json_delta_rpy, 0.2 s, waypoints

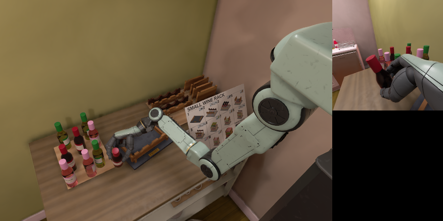R 453 345 142, -50 49 -72, 60 79 13, 39, tips 19 28 149, 31 86 150, 9 87 150, -13 52 68. Base. Camera -141 429 1012, 63 -34 -70, -42 -91 6

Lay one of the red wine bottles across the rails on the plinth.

{"arm": {"position": {"x": 14.8, "y": -15.2, "z": 4.3}, "rotation": {"roll": -3.1, "pitch": -7.4, "yaw": 4.2}, "grip": 0.21, "thumb": {"thumb_x": 3.7, "thumb_y": 33.7, "thumb_z": -11.0}, "index": {"index_x": -2.6, "index_y": -17.2, "index_z": -4.0}, "middle": {"middle_x": -0.7, "middle_y": -17.8, "middle_z": -5.8}, "ring": {"ring_x": 0.0, "ring_y": 0.1, "ring_z": 0.0}}}
